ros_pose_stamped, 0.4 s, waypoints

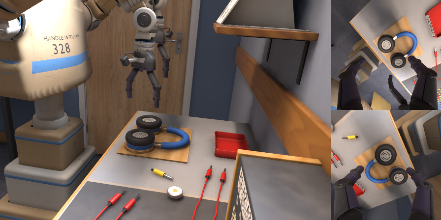R 369 -65 168, 0 -1 -100, -85 53 0, 103, tips 0 -61 146, 0 58 148. L 369 76 231, 0 1 -100, 84 -54 0, 103, tips 0 61 147, 0 -58 148. Base. Camera 557 -835 419, -14 93 -34, 98 17 6
right_pose: {position: {x: 0.3685, y: -0.0648, z: 0.1681}, orientation: {x: 0.483, y: -0.876, z: 0.002, w: 0.002}}
right_gripper: {position: 0.1027}
right_thumb: {thumb_x: 0.0000, thumb_y: -0.0613, thumb_z: 0.1464}
right_index: {index_x: 0.0000, index_y: 0.0580, index_z: 0.1477}
left_pose: {position: {x: 0.3694, y: 0.0759, z: 0.2314}, orientation: {x: -0.876, y: -0.482, z: -0.002, w: 0.002}}
left_gripper: {position: 0.1027}
left_thumb: {thumb_x: 0.0000, thumb_y: 0.0613, thumb_z: 0.1466}
left_index: {index_x: 0.0000, index_y: -0.0580, index_z: 0.1478}
base: {forward: 0.0000, left: 0.0000, turn_left: 0.000}

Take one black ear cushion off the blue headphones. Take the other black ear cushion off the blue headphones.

right_pose: {position: {x: 0.3675, y: -0.0643, z: 0.1174}, orientation: {x: 0.673, y: -0.739, z: 0.000, w: 0.002}}
right_gripper: {position: 0.1096}
right_thumb: {thumb_x: 0.0000, thumb_y: -0.0636, thumb_z: 0.1456}
right_index: {index_x: 0.0000, index_y: 0.0630, index_z: 0.1465}
left_pose: {position: {x: 0.3668, y: 0.0715, z: 0.1245}, orientation: {x: -0.737, y: -0.675, z: -0.002, w: 0.000}}
left_gripper: {position: 0.1095}
left_thumb: {thumb_x: 0.0000, thumb_y: 0.0635, thumb_z: 0.1459}
left_index: {index_x: 0.0000, index_y: -0.0630, index_z: 0.1467}
